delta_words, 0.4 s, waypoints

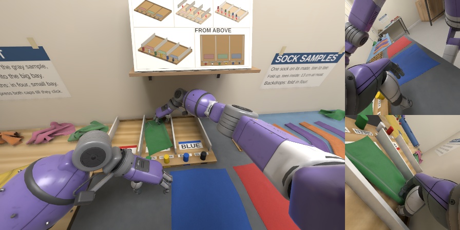R -62 454 552, -7 94 32, -98 0 -21, 26, tips 15 26 124, 24 67 125, 6 67 125, -10 40 66. L -64 402 155, 0 100 0, -99 0 -10, 66, tips 15 -6 124, 23 -87 125, 6 -87 126, -10 -40 66. Base. Head -28 36. Camera 495, 0 59 81, 100 0 0

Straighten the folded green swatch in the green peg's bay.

R right 0 close 12t500506500i500492500m500492500r500500499 L right 0 close 1t500500500i500500500m500500500r500500500
